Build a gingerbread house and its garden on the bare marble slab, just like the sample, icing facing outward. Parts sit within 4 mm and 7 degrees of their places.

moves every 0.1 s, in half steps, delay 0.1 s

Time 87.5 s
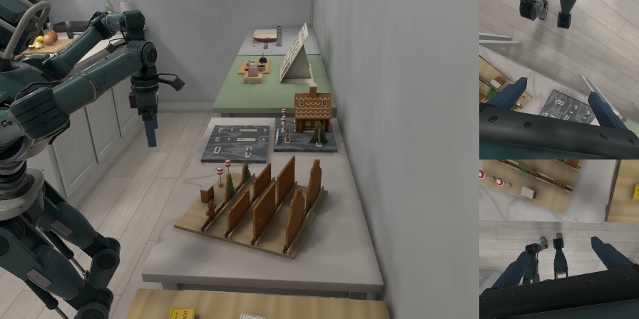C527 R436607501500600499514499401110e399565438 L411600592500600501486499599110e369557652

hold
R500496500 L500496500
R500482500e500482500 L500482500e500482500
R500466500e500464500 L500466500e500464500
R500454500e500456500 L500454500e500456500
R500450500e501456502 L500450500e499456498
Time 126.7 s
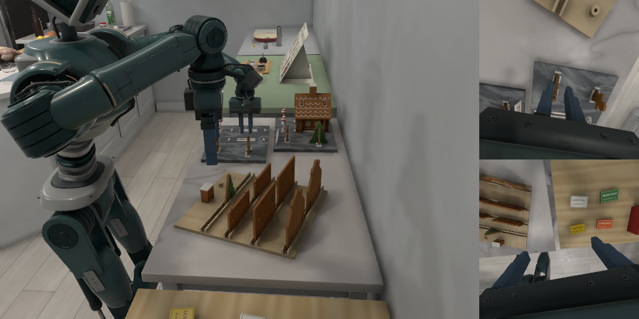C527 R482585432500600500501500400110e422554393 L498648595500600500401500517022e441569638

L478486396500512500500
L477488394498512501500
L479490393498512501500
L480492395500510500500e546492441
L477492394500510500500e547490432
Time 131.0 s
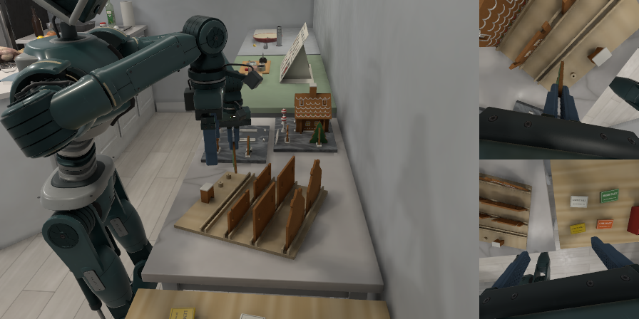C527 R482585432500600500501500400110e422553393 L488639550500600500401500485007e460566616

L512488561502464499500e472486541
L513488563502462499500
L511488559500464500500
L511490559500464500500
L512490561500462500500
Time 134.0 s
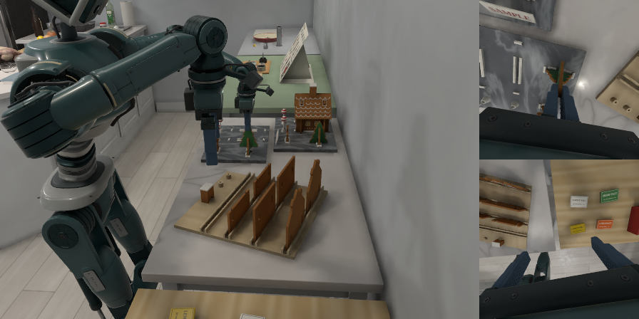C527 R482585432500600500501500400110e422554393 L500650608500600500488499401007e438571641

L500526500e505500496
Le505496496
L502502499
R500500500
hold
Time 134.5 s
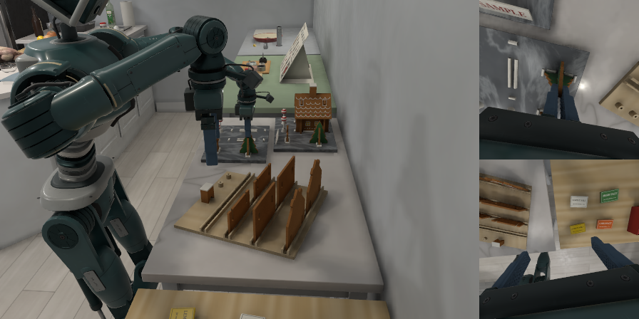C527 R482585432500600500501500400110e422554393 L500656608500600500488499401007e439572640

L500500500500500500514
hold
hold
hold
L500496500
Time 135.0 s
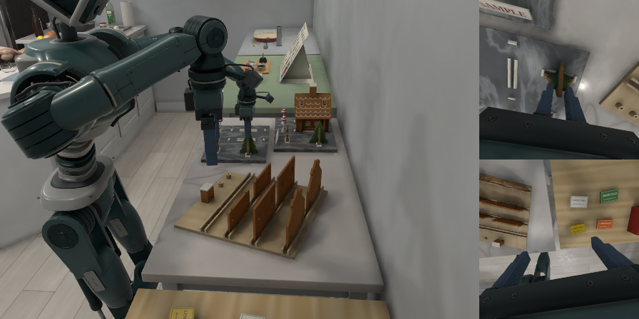C527 R482585432500600500501500400110e422554393 L500656608500600500488499401021e439572640

L500484500
L500466500500498500500
L502448493500492500500
L503442482500484500500
L507456458500474500500
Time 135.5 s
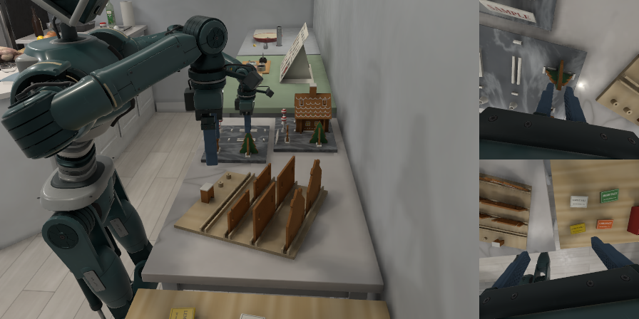C527 R482585432500600500501500400110e422554393 L500649608500600500491499400021e438569641

L510474435500466500510
L513488424500464500500
L513496420500464500500
L511502420500464500500
L510502423500464500500e541492457
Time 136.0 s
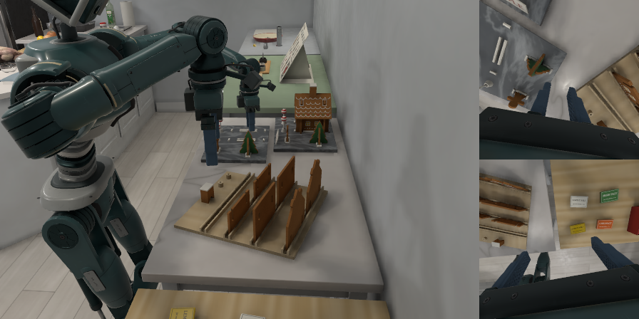C527 R482585432500600500501500400110e422554393 L503642591500600500521500402031e446567634

L512504422500464500500
L511504420498464501500
L509508419498462501500
L512506422500464500500
L512508422500464500500
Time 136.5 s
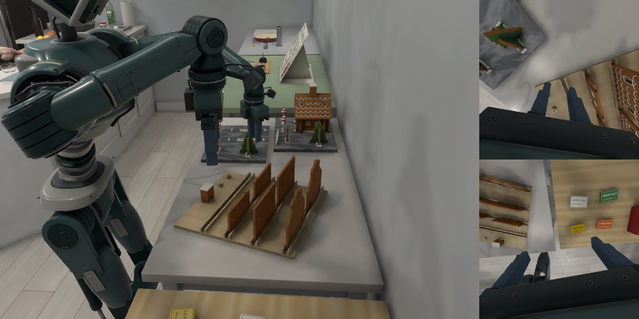C527 R482585432500600500501500400110e422554393 L506644569500600500554500416031e457567621

L510510421500464500500
L510512423499464498500
L511514425499464498500
L510522429500466500500
L508528436500468500500
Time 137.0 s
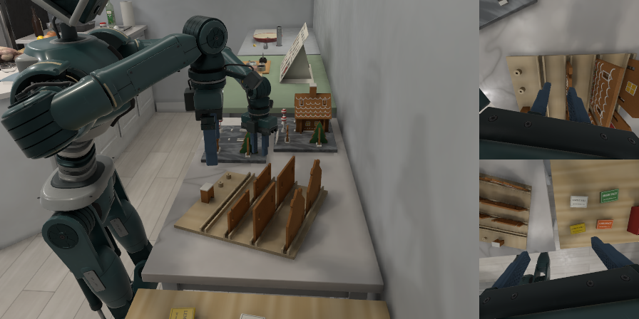C527 R482585432500600500501500400110e422554393 L509646548500600500579500439031e465570605

L505532458499474498500
L502530480499482498500
L502518493500490500500
hold
hold
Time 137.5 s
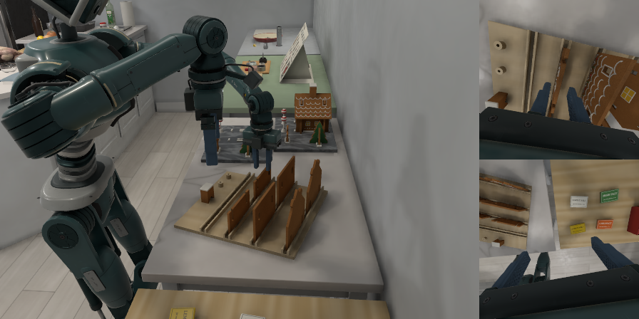C527 R482585432500600500501500400110e422554393 L510654538500600500590500457031e468575594

hold
L499520503
L499540503
L500546500
L500538500
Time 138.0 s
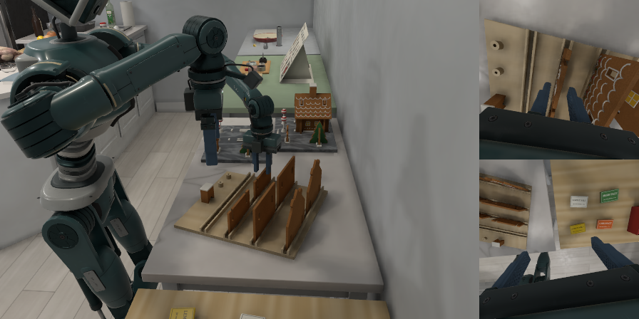C527 R482585432500600500501500400110e422554393 L510658538500600500591500457031e468577594

L500522500
L500508500497500499500
hold
L500498500500500500470
hold
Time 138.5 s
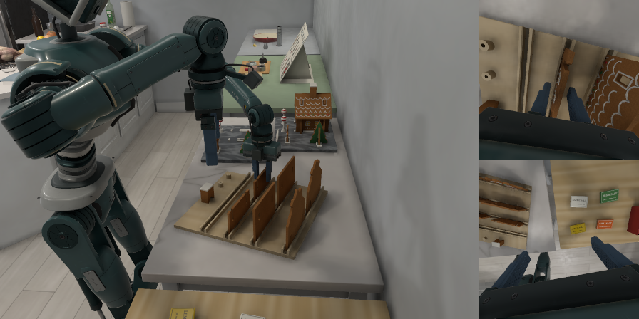C527 R482585432500600500501500400110e422554393 L510664538500600499590499457031e468580593

hold
hold
hold
hold
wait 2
L500486500
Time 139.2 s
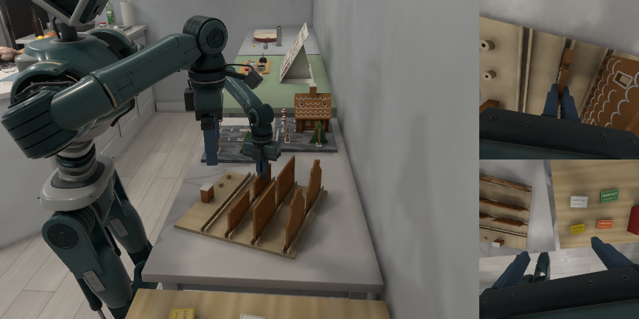C527 R482585432500600500501500400110e422554393 L510663538500600499590500457007e468580593

L503468503500502500500
L516452518500508500500
L529448537500516500500
L540454565500522500500
L543468585500526500500e490478539
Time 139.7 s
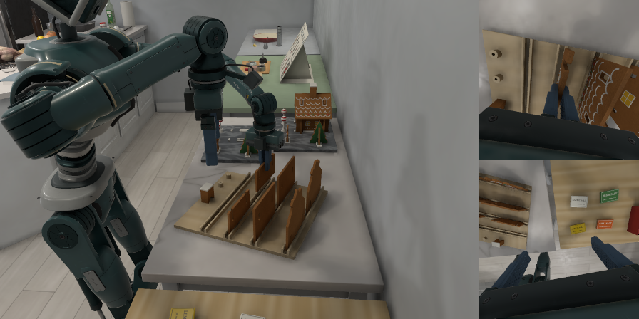C527 R482585432500600500501500400110e422554393 L514654542500600499587499452007e467575596

L538478595500526500500
L531482599500526500500
L523484600502526499500
L520484603502528499500
L513486603500528500500
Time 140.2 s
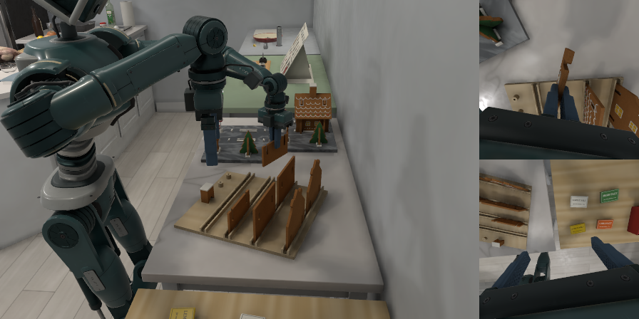C527 R482585432500600500501500400110e422553393 L523648568500600499573499431007e464572609

L508488605500526500500
L503488604500526500500
L501488603502528499500
L497488604502528499500
L492490604500526500500
